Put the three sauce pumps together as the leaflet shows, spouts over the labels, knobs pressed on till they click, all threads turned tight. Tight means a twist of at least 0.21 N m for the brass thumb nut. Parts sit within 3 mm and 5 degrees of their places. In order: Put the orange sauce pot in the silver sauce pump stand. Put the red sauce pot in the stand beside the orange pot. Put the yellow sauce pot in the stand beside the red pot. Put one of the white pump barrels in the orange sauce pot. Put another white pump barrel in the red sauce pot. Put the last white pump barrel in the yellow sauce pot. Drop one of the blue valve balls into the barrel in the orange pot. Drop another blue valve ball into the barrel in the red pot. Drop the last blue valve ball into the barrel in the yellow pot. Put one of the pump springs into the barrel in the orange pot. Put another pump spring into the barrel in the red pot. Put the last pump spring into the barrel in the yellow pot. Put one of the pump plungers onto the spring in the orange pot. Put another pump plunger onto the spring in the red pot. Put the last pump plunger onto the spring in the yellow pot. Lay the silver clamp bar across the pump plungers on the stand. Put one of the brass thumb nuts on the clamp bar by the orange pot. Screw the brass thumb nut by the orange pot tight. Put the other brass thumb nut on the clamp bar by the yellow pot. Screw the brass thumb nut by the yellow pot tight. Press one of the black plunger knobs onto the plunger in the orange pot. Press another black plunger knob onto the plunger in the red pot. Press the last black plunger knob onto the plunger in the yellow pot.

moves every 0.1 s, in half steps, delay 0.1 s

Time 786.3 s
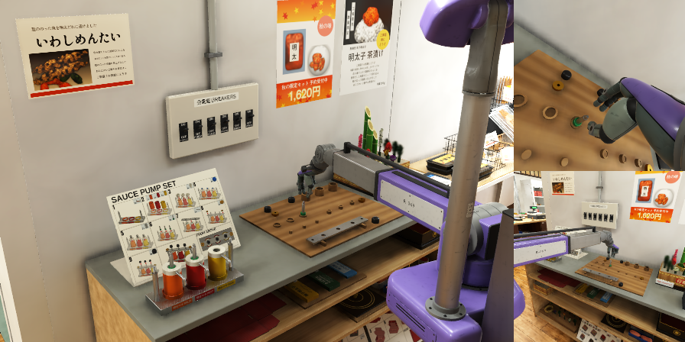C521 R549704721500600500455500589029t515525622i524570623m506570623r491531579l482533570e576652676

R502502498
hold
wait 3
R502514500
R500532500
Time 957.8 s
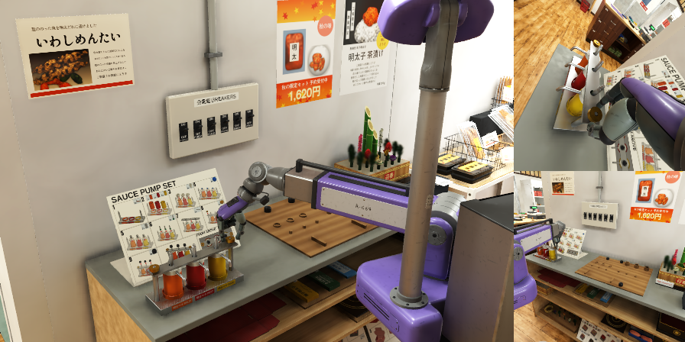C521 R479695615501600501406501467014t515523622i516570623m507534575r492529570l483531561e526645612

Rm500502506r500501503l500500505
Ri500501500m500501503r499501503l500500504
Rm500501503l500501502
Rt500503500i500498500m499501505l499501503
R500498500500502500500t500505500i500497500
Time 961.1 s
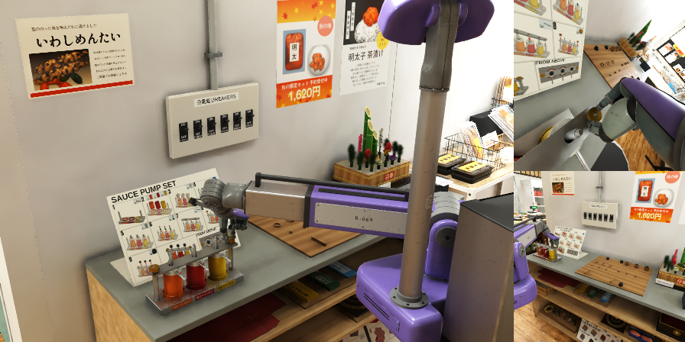C521 R480695614500600500549500587005t517528622i515564622m507533570r492529565l483531557e495645582

Rt503526490r500500498
R502498500
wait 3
Rt502525491i504478494
R500498500500496500500t501512497i502490498r500500499
R498498500500488500500t500500499i499500500r500500501
R498498500500470500500t500499500i499501500r499500500
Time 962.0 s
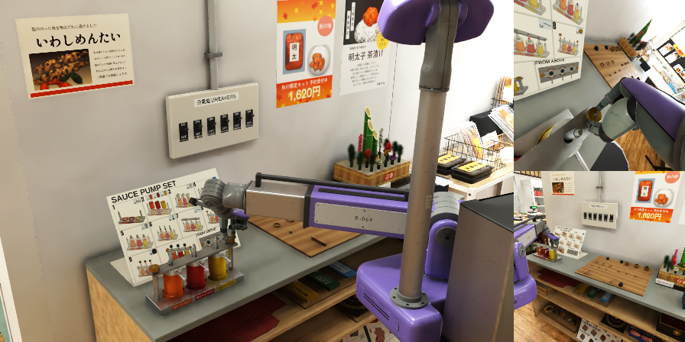C521 R480695614500600500548500588006t518527622i516564623m507533570r492529564l483531557e495645582

R498498500500452500500r500500499
R500498500500426500500t500499500i500499500r500500499
R500500500500404500500t500499500i499500500
R502500500500392502500t500496500i500504500m500500502r500500501l500500501
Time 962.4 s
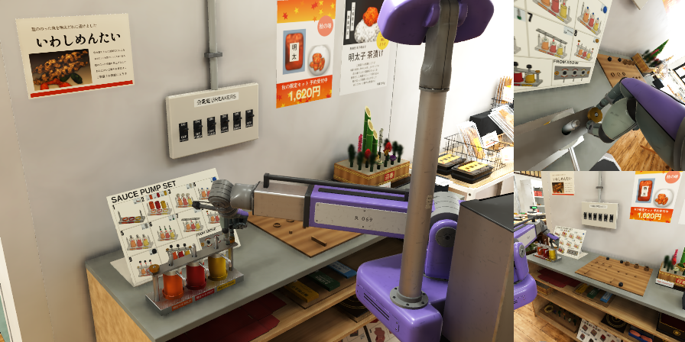C521 R480695615500600500527500596009t518526622i515567623m507533570r492528565l483531557e502645581

R502498500500390502500t499496500i500506500m500500506r499501505l500499505
R502498500500390502500t498497500i500506500m500500509r499501506l499500509
R502498502500390502500t498500500i500502500m500502507l500500506
R502498502498392504500m500501505r500501503
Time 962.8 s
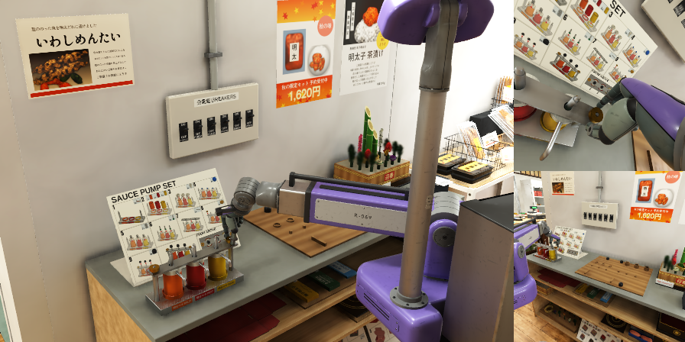C521 R479695614502600500448501586015t517522622i515573623m507533576r492529569l483530561e520645585

R502496502498392504500m500501503r500501503l501500505
R502496502498392502500m499501503r500501503
R500498502498390502500m499501503r500501503
R500498502498388502500m500501503r499501503l500501502
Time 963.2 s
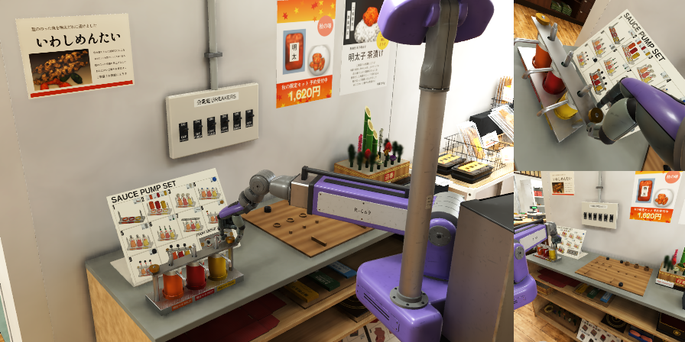C521 R479695614502600500404502530015t516523622i515573623m507534581r492530575l483530567e529645598

R500498502496396504500m500501503
R502498502496432502500m500501503l500501501
R502498500496470502500m500501503l500501502
Rm500501502
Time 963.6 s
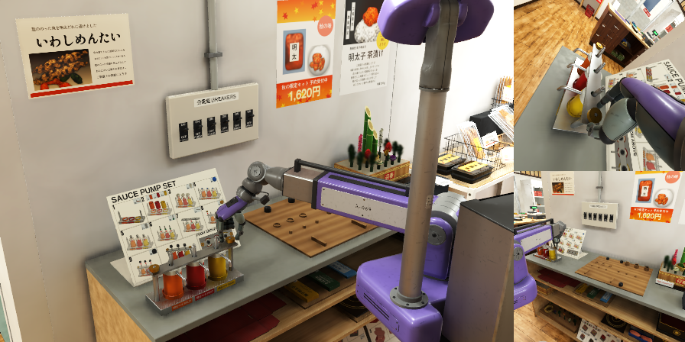C521 R479695615500600501406500465016t515523622i515572623m506535585r491531578l482531569e525645614

hold
R502498500500500500500l500501501
Rt500504500i500497500
R504498500500502500500t500505500i500496500
Rt500505500i500495500
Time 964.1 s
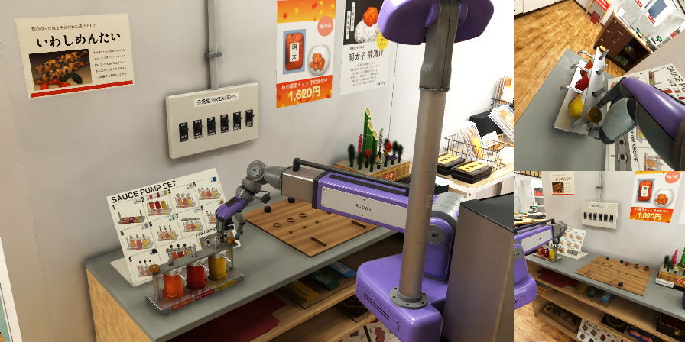C521 R479695615500600500407500462015t516523622i515572623m507536587r491532578l482532570e525645615

R504498500500504500500t499505500i500495500
R502498500500504500500t499500500i500495500
R502498500500504500500t500502499i500498500
R502498500500508500500t501511496i501490498m500499498r501499498l501500499
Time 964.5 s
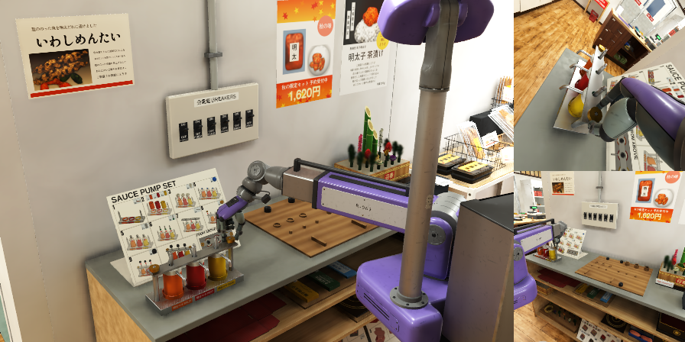C521 R479695615500600500407500465009t515527623i515567623m507536587r491532578l482532570e525645615

R502498500500512500500t503520493i503481496m500498496r501499496l501499496
R502498500500522500500t503525491i504475493m500498496l502499496
R504496500500536500500t503524491m500498496r500499496l502499496
R504498500500560500500t503525491i504476493m500498496r500499496l502500496
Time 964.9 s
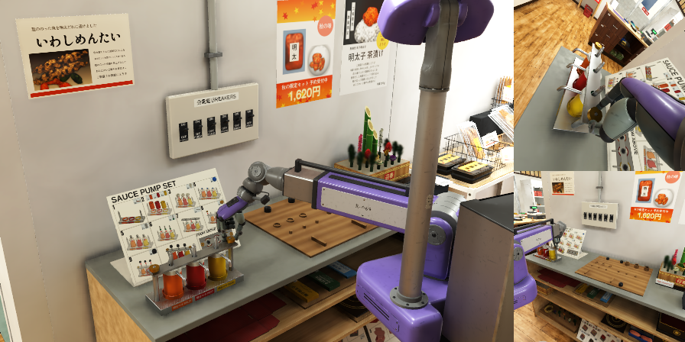C521 R479695615500600499404500472006t515528622i515565623m507535583r492531575l482531567e526646613

R504498498502584500500m500498496r500499496l501499496
R504498498502600500500m500499496r500499496l501499496
R504498498502606500500t504525490i503475492m500499496r500499496l500499496
R504498498502606500500m500499496r500499496
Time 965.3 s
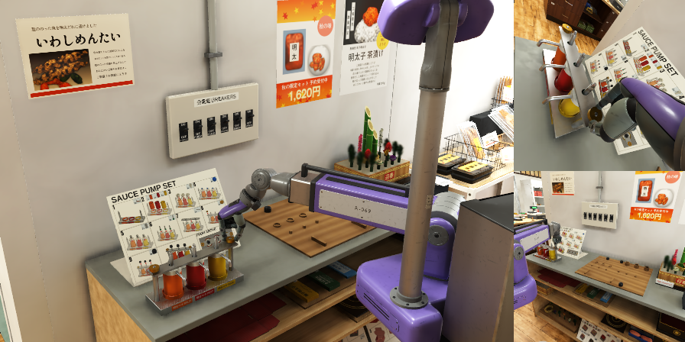C521 R479695615501600499403501523005t513529622i517566623m507532579r492530571l484530562e529645601

R504498498502606500500t506524490m500499496r500499496
R502498498502608498500t505524491m500499496r500499496l500501498
R502498498502608498500
R502498498502610498500m500500497r500500497
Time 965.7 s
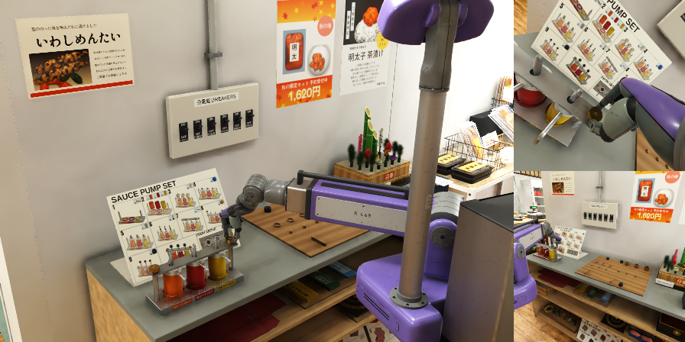C521 R480695615500600499442501582004t515529622i515566623m507531574r492528567l483530558e523645586

R502498500502610498500
R502498500502610498500
R502498498502608498500m500501498r500501497
R502498498500586498500
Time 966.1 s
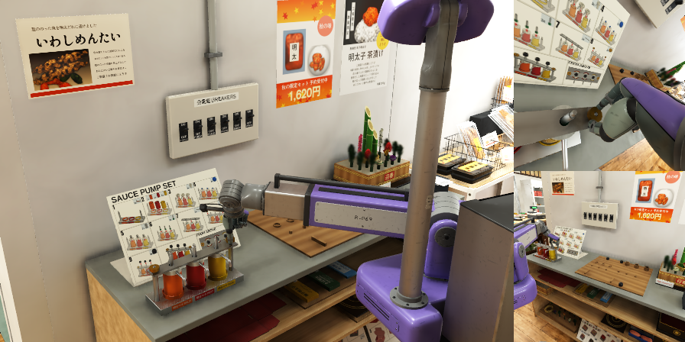C521 R480695615499600499512501599004t515529622i515565623m507532572r492528565l483531557e506645581

R502498500500546498500
hold
hold
hold
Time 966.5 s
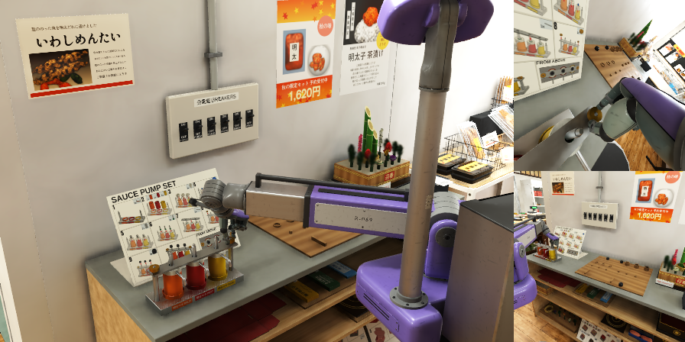C521 R480695614499600500548500588005t515529622i515565623m507532570r492529564l483531557e495645582

R502498500500496498500t502513496i502488497r500500499
R502498500500488498500t499500500i500501500r500500501l501500500
R502498500500472500500t500499500r499500500l501500500
R502498502500452500500r500500499l499500500
